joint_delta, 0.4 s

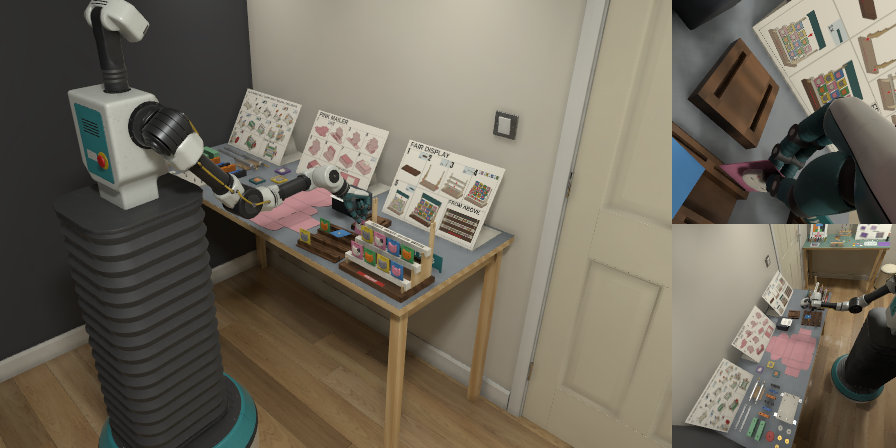R joints 33 3 58 -16 -51 -2, 633 -323 891, 5 -34 -94, 100 0 5, 0, tips 15 40 124, 23 53 125, 6 52 125, -10 41 59, -21 41 54. Torso joints 445. Base. Camera -744 -1406 1798, 67 58 -47, 66 -76 0

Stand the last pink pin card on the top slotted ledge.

R501500515504485494500t500506498i499498499m500498498r500500499l500500500 B500500500
